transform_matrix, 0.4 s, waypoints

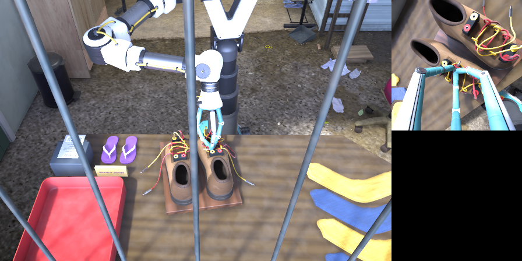R 505 -159 919, 38 -5 -93, -93 -6 -37, 6, tips 0 -15 199, 1 3 200, -9 2 201. Base. Camera 1298 -304 1835, -69 8 -72, 14 99 -2
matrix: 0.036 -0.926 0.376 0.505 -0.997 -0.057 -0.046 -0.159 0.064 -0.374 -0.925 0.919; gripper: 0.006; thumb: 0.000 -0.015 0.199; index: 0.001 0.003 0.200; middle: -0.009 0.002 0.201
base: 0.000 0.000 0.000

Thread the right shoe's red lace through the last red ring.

matrix: -0.021 -0.933 0.360 0.505 -1.000 0.017 -0.014 -0.155 0.007 -0.361 -0.933 0.932; gripper: 0.001; index: -0.001 0.000 0.199; middle: -0.004 0.002 0.199
